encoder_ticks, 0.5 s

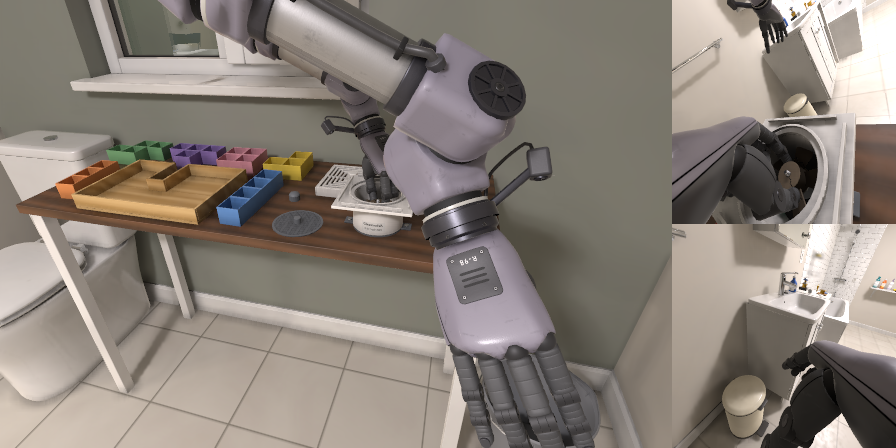R joints 38 -17 22 113 48 -52, 606 -69 133, 41 15 -90, 35 -94 0, 96, tips 15 -12 123, 26 105 124, 5 106 125, -16 106 122, -40 102 103. L joints -17 18 82 53 -40 -59, 306 332 53, 0 0 -100, -83 56 0, 16, tips 14 -24 124, 22 -67 125, 5 -44 73, -11 -40 65, -27 -38 58. Torso joints 774. Base. Camera 553 -344 427, -40 76 -51, 90 44 -3
2484,1854,2293,3333,2598,1455,96,15,-12,123,26,105,124,5,106,125,-16,106,122,-40,102,103,1859,2252,2980,2652,1596,1379,16,14,-24,124,22,-67,125,5,-44,73,-11,-40,65,-27,-38,58,774,0,0,2048

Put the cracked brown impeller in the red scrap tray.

2484,1854,2293,3333,2598,1455,96,15,-12,123,26,105,124,5,106,125,-16,106,122,-40,102,103,1833,2263,3042,2624,1578,1431,0,18,-45,119,20,-48,119,5,-44,67,-11,-40,59,-27,-38,54,774,0,0,2048
